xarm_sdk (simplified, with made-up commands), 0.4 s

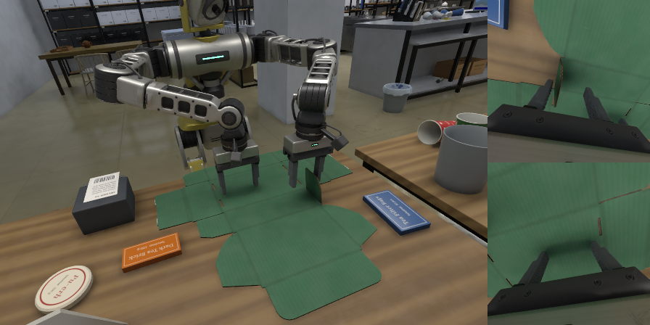R 479 -57 24, 2 1 -100, -5 -100 -1, 81. L 576 88 60, 2 -6 -100, 0 -100 6, 60. Base. Camera 1047 -221 448, -82 26 -51, 35 94 -8
right.set_servo_cartesian([479.2, -57.2, 24.3, -179.2, -1.0, -2.8])
right.set_gripper_position(628)
left.set_servo_cartesian([575.5, 88.3, 59.6, 176.5, -1.0, 0.1])
left.set_gripper_position(461)
base.move(0.0, 0.0, 0.0)

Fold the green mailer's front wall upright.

right.set_servo_cartesian([444.6, -58.3, 51.9, -170.4, -6.4, -23.5])
left.set_servo_cartesian([580.1, 114.4, 46.7, 179.5, -2.8, 0.0])
base.move(0.1, 0.0, 0.0)
